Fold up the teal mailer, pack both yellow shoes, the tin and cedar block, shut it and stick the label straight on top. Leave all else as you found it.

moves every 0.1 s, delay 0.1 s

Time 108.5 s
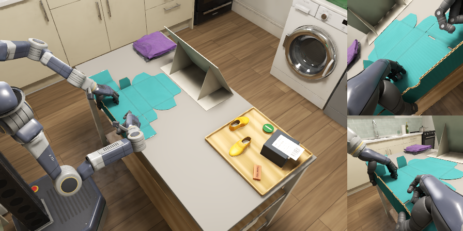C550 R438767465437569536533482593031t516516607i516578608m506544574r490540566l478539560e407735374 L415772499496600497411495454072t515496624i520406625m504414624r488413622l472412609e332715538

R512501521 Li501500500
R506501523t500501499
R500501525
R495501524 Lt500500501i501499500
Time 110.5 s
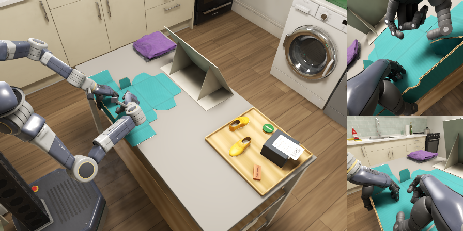C550 R438755485444578529522481596031t520515607i516578608m506544574r490540566l478539560e422726382 L415772499496600497411495454072t515497625i520406625m504414624r488413622l472412609e332715538

R533492491495485476500 Lt500492500i500503501m500501501
R535500493496486478500 Lt500487500i500505501m500502501
R538509496497488480500
R541516499498488481500 Lt500494500i501503501
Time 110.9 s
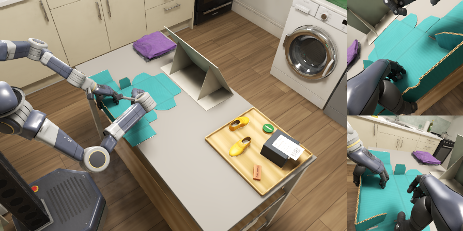C550 R453754481470594513494484599030t517516607i516578608m506544574r490540566l478539560e432716386 L415772499496600497411495454068t515492625i520406625m504414624r488413622l472412609e332715538

R539524500498489483500e512486518 Lt500497500i501502501m500501501
R534531499498491485500 Lt500499500i501501501
R525535497498493487500 Lt500501500m500500501
R515537497499496491500 Lt500501500i501500500
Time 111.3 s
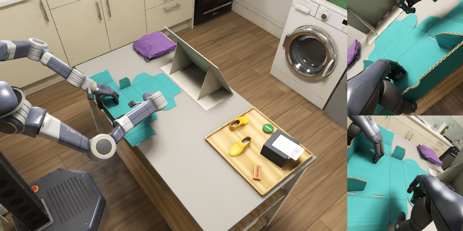C550 R470765480492599508476491597030t517516607i516578608m506544574r490540566l478539560e435713394 L415772499497600497411496454068t515493624i520406626m504414625r488413622l472412609e331715538

R507532498499498495500 Lt500501500i501499500
R502524500 Lt500501500
R499515503 Lm500499501
R497507505 Lt500501500
